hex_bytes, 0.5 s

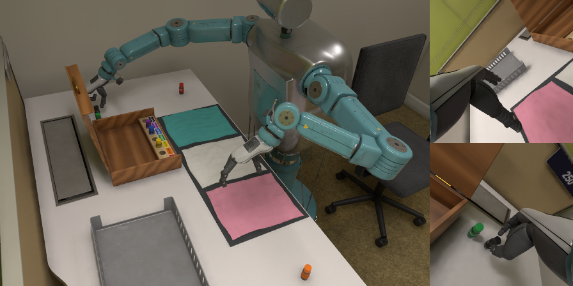R -446 897 1257, 0 100 0, -95 0 -30, 16, tips 16 25 124, 16 68 125, 6 43 74. L 116 754 745, 0 100 0, 91 0 42, 96, tips 15 12 123, 21 -106 124, 4 -106 125. Base. Camera 955, 3 65 76, 100 -5 0

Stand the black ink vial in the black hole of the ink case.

7FD7FF849800800800CFC8007E68037FB80D8098027FC803800800800800800800000800800800800800800800800800800800800
